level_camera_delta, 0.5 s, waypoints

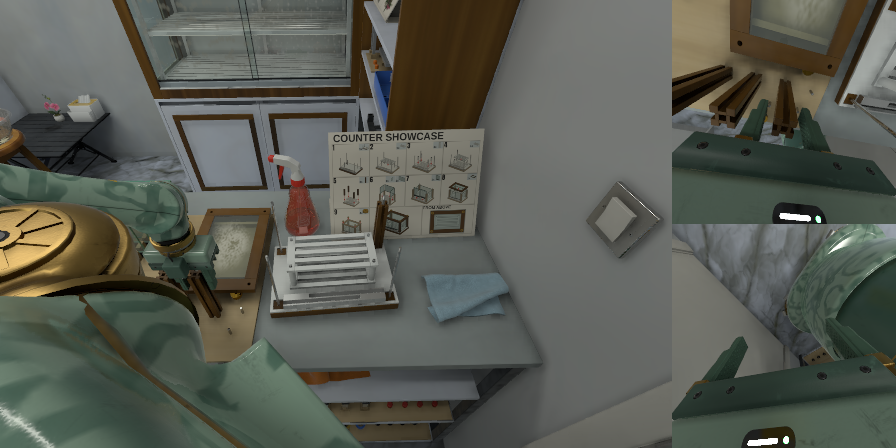R 158 877 -283, 1 100 1, -91 1 42, 110. L -280 525 356, 0 100 0, 100 0 2, 44. Base. Camera 1518, 0 71 71, 100 0 0

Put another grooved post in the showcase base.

R500500500 L500500500500499499475 B500500500
